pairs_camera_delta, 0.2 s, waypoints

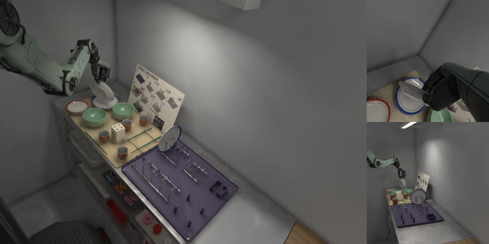R -511 -251 1326, -21 82 53, 38 -44 82, 0, tips 19 48 147, 31 65 149, 8 67 149, -13 52 67. Base. Camera 1729, 16 -76 -63

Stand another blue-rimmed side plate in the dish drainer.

position x=+26 y=-2 z=-54 rotation rx=-6.6 ry=+0.5 rz=+8.6 grip=+1 thumb thumb_x=+2 thumb_y=+11 thumb_z=-4 index index_x=-2 index_y=-7 index_z=-3 middle middle_x=-1 middle_y=-7 middle_z=-4 ring ring_x=+0 ring_y=+0 ring_z=+0 | base forward=+0 left=+0 turn_left=+0.0
